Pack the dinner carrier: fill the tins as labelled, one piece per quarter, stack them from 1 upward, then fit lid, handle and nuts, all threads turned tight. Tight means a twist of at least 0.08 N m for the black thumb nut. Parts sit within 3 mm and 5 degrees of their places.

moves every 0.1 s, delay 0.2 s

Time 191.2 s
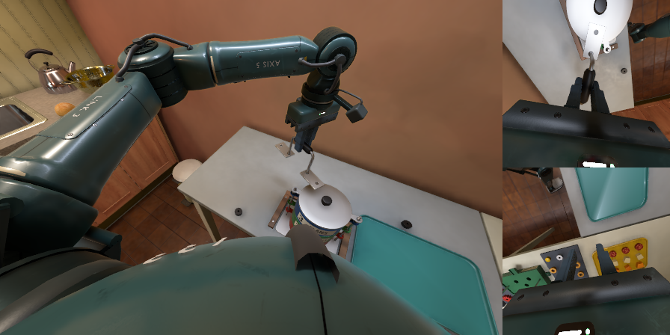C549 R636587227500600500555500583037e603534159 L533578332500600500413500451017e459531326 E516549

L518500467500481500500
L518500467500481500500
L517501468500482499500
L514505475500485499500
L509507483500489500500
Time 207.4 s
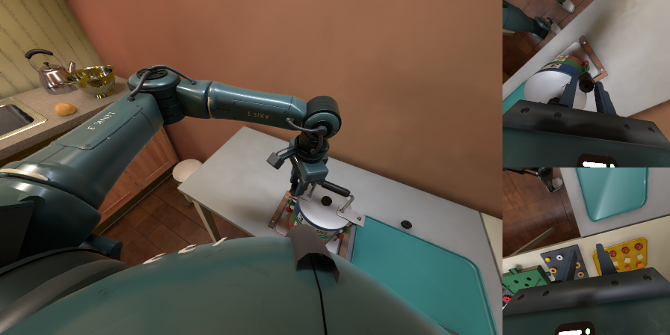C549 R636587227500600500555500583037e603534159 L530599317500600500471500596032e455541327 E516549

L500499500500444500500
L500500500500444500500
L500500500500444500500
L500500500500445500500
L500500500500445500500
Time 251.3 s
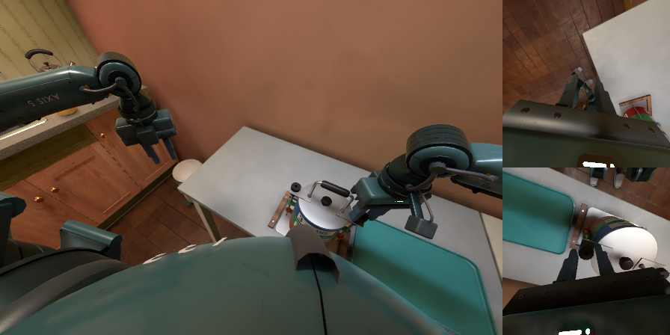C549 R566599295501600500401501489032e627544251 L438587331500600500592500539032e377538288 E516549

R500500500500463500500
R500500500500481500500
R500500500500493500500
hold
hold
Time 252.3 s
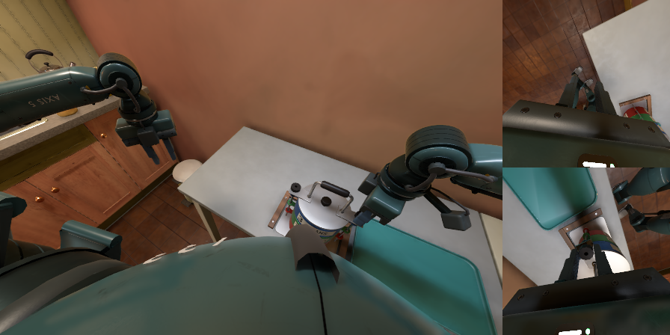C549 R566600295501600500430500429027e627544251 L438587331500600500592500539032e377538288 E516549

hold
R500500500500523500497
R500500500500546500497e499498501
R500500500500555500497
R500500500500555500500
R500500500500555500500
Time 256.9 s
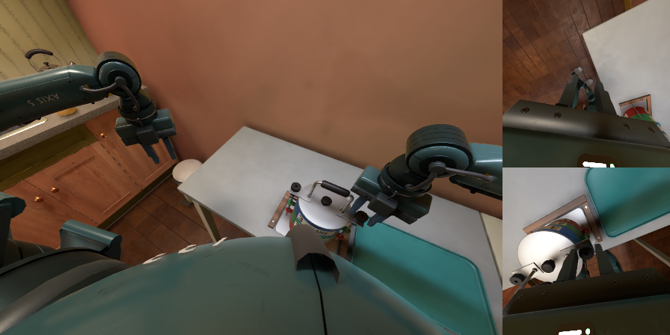C549 R566599295501600500579499439033e627545251 L438587331500600500592500539032e377538288 E516549

R500500500500445500500e500497500
R500500500500444500500
R500500500500444500500
R500500500500444500500
R500500500500445500500
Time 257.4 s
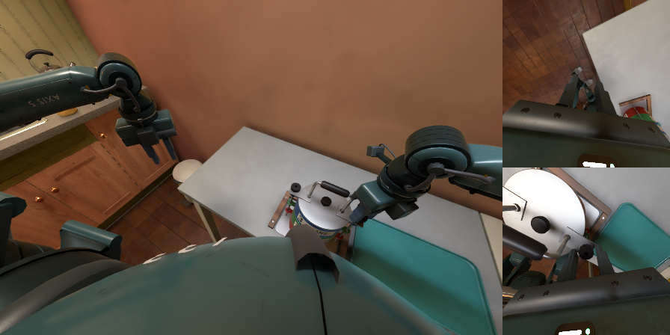C549 R566600295501600500593499536033e627545251 L438587331500600500592500539032e377538288 E516549

R500500500500444500500e500497500
R500500500500444500500
R500500500500445500500
R500500500500445500500
R501500500500444500500
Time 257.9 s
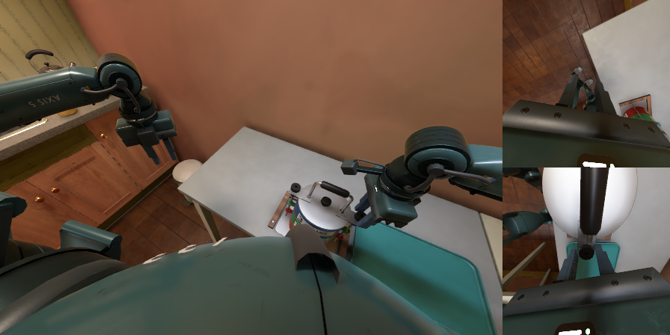C549 R566600295501600500517500599033e627545251 L438587331500600500592500539032e377538288 E516549

R501500500500444500500e500495500
R500500500500445500500
R500499500500444500500
R500500500499445500500
R500501500500445499500
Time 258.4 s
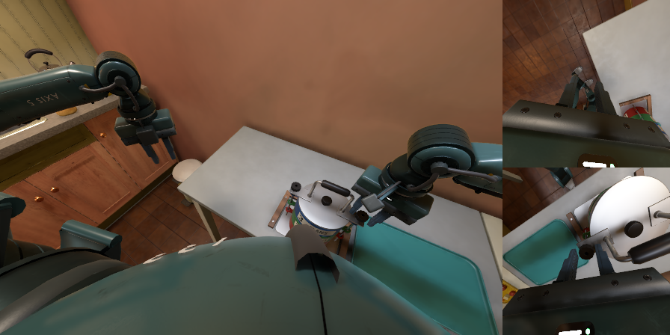C549 R566599295501600500424500565033e627543251 L438586331500600500592500539032e377538288 E516549

R499500500500444500500
R500499500500444500500e500496500
R500500500500445500500
R500500500500447500500
R500500500500463500500
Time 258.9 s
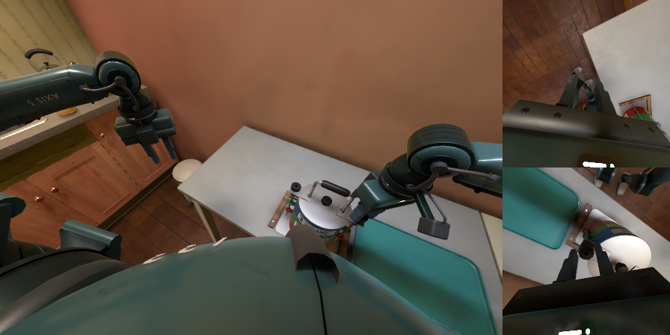C549 R566599295501600500405501470033e627543251 L438586331500600500592500539032e377538288 E516549

R500500500500481499500
R500500500500493499500
R500500500500498500500
hold
R500500500500500500491
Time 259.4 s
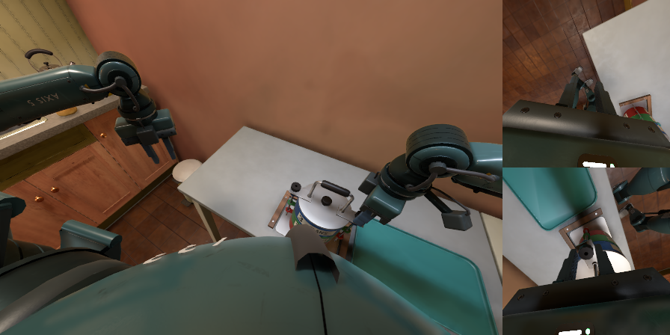C549 R566599295501600500429501430033e627543251 L438587331500600500592500539032e377538288 E516549

hold
hold
hold
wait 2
R500500500500523500500
R500500500500546500500
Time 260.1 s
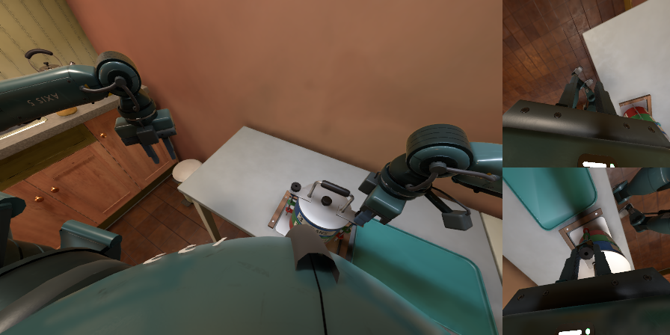C549 R566599295501600500429501430026e627543251 L438586331500600500592500539032e377538288 E516549

R500500500500555500500e500500500
R500500500500556500500
R501500500500556500500
R501500500500555500500e501499499
R501500500501556500500
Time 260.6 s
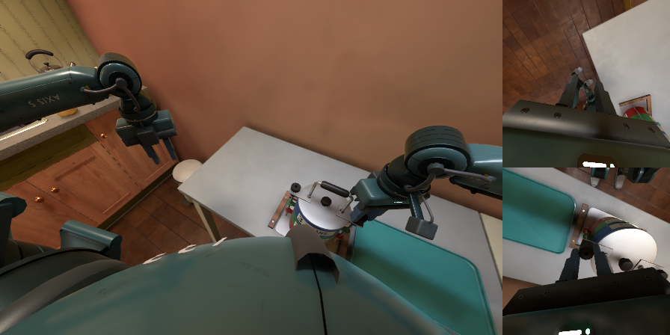C549 R566600295501600500400501506026e627544251 L438587331500600500592500539032e377538288 E516549

R501500500501555500500
R501500500500556500500
R501500500500556500500
R501500500501556500500e500500499
R501500500501556500500
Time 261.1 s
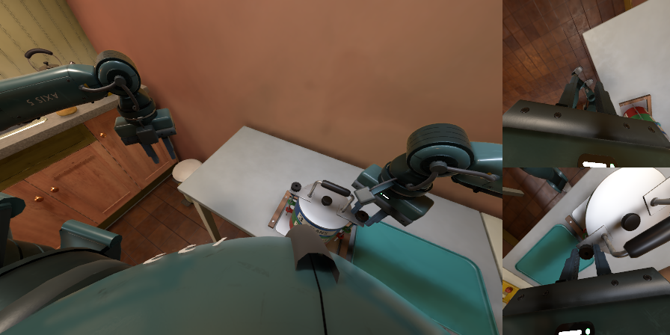C549 R566599295501600499453501588026e627543251 L438586331500600500592500539032e377538288 E516549

R501500500500556500500
R501500500500555500500
R501500499501556500500e501499498
R501500499501555500500
R501500499500555500500
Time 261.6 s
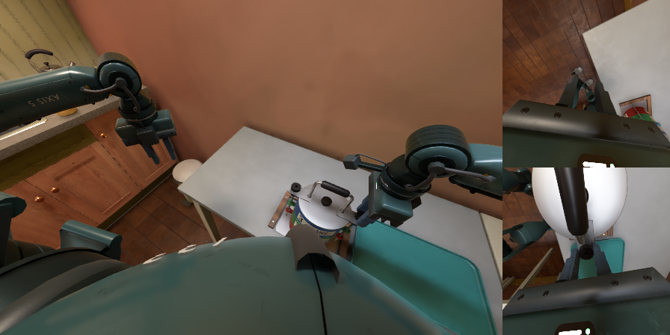C549 R566599295501600500560500580026e627545251 L438587331500600500592500539032e377538288 E516549

R501500499500556500500
R501500499500556500500e500498500
R500500499500556500500 Le500500500
R500500499500556500500
R500500499500555500500
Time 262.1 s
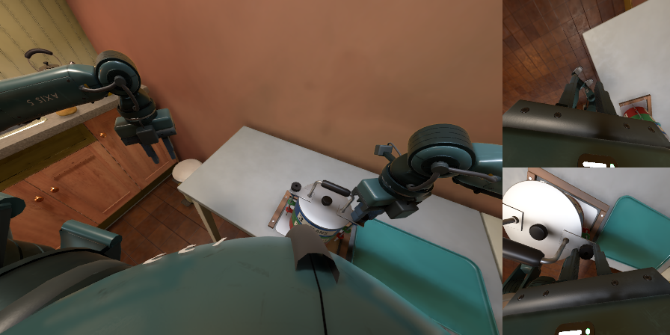C549 R566598295500600500600500500026e627544250 L438586331500600500592500539032e377538288 E516549

R500500499500555500500
R500500499500556500500
R500500499500556500500
R500500500500555500500
R500500500500556500500
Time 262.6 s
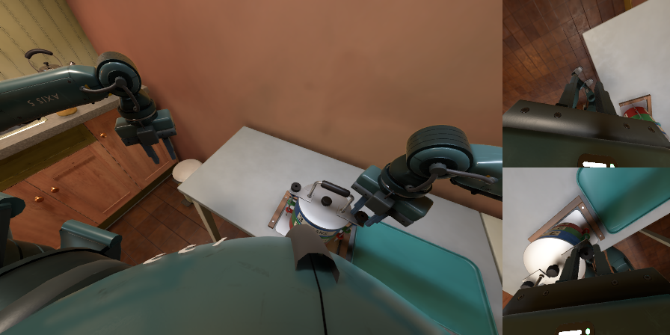C549 R566599295501600500552500414026e627545251 L438587331500600500592500539032e377538288 E516549

R500500500500553500500
R500500500500537500500e500499500
R500500500500519500506
hold
hold
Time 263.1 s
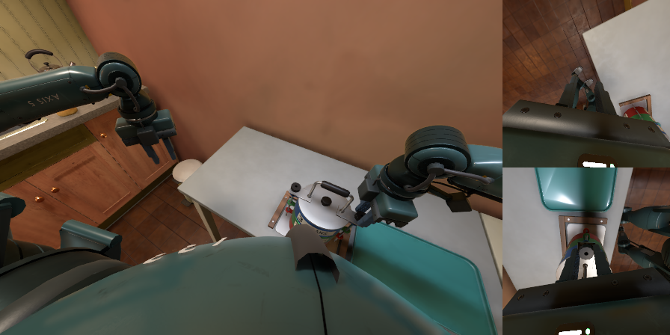C549 R566600295501600500471500404026e626547251 L438587331500600500592500539032e377538288 E516549

R500500500500500500500
R500500500500496500500
R500500500500477500500
R500500500500457500500
R500500500500447500500
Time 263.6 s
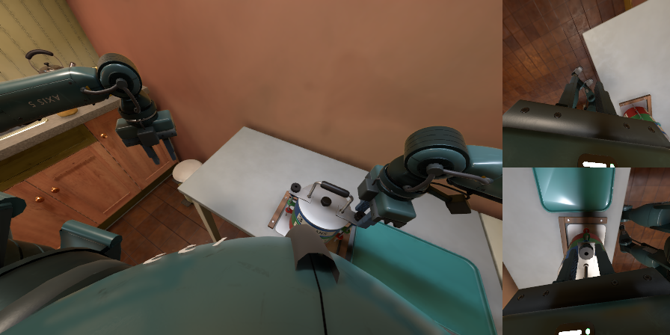C549 R566600295501600500473500404032e626547251 L438587331500600500592500539032e377538288 E516549

R500500499500444500500e501497499
R500500499500444500500
R500500500500445500500
R500500501500444500500
R500500501500445500500e499498501
